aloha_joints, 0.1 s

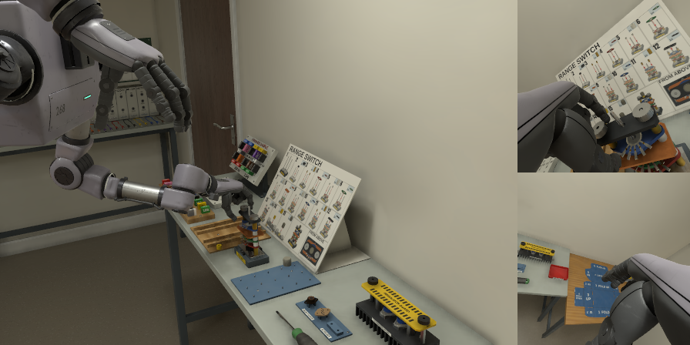R joints 33 99 135 -87 81 -135, 325 -310 599, 0 0 -100, 100 0 0, 96, tips 15 -12 123, 26 105 124, 5 106 125, -16 106 122, -40 102 103. L joints -26 6 105 -50 -49 75, 349 399 147, 24 25 -94, -65 -68 -34, 27, tips 15 -18 124, 23 -78 126, 5 -43 75, -11 -40 66, -27 -37 59. Torso joints 768. Base. Camera 550 -955 752, -10 94 -33, 100 9 -4
[-0.457, 0.111, 1.828, -0.876, -0.852, 1.316, 0.28, 0.015, -0.018, 0.124, 0.023, -0.078, 0.126, 0.005, -0.043, 0.075, -0.011, -0.040, 0.066, -0.027, -0.037, 0.059, 0.571, 1.724, 2.351, -1.514, 1.410, -2.361, 1.00, 0.015, -0.012, 0.123, 0.026, 0.105, 0.124, 0.005, 0.106, 0.125, -0.016, 0.106, 0.122, -0.040, 0.102, 0.103, 0.768, 0.000, 0.000, 0.000]

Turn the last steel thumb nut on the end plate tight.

[-0.487, 0.087, 1.843, -0.907, -0.839, 1.328, 0.27, 0.015, -0.018, 0.124, 0.022, -0.075, 0.126, 0.005, -0.043, 0.075, -0.012, -0.040, 0.066, -0.027, -0.037, 0.060, 0.572, 1.722, 2.351, -1.515, 1.412, -2.360, 1.00, 0.015, -0.012, 0.123, 0.026, 0.105, 0.124, 0.005, 0.106, 0.125, -0.016, 0.106, 0.122, -0.040, 0.102, 0.103, 0.768, 0.000, 0.000, 0.000]
